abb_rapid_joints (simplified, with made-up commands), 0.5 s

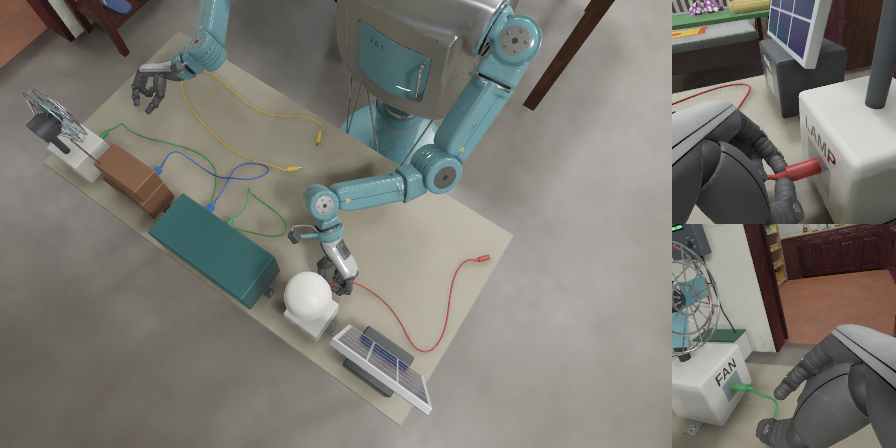R joints 32 59 -27 115 2 -85 143, 581 -455 868, 79 0 -61, 0 -100 1, 12, tips 15 28 124, 15 67 126, 7 44 74. L joints 60 3 -44 66 -17 -100 134, 679 187 785, 57 3 -82, 5 -100 0, 0, tips 16 -38 105, 19 -54 106, 7 -44 67. Torso joints 203. Base. Camera 859 311 1841, -29 -18 -94, -57 82 1
T_ROB_R: MoveAbsJ [32.1,58.8,-27.3,115.0,1.8,-84.6,142.6], v10, fine, tool0;
T_ROB_R: g_MoveTo 12.2;
T_ROB_R: Set_thumb [14.8,28.1,124.3];
T_ROB_R: Set_index [15.1,66.6,125.9];
T_ROB_R: Set_middle [6.7,43.8,73.8];
T_ROB_L: MoveAbsJ [59.9,3.3,-44.3,65.9,-16.8,-99.7,133.9], v10, fine, tool0;
T_ROB_L: g_MoveTo 0.0;
T_ROB_L: Set_thumb [16.2,-37.7,104.8];
T_ROB_L: Set_index [19.1,-53.8,106.3];
T_ROB_L: Set_middle [6.7,-44.4,67.4];
Set_torso [203.5];
Set_base [0.0,0.0,0.0];

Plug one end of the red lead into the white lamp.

T_ROB_R: MoveAbsJ [32.1,58.7,-27.4,114.9,1.7,-84.5,142.5], v10, fine, tool0;
T_ROB_R: g_MoveTo 12.3;
T_ROB_R: Set_thumb [14.3,28.3,124.5];
T_ROB_R: Set_index [14.9,67.0,125.9];
T_ROB_R: Set_middle [6.6,43.9,74.0];
T_ROB_L: MoveAbsJ [60.1,2.7,-43.9,64.8,-17.3,-99.5,134.1], v10, fine, tool0;
T_ROB_L: g_MoveTo 0.1;
T_ROB_L: Set_thumb [19.8,-51.6,96.8];
T_ROB_L: Set_index [22.5,-38.9,97.2];
T_ROB_L: Set_middle [6.7,-45.0,63.2];
Set_base [0.6,0.0,0.0];
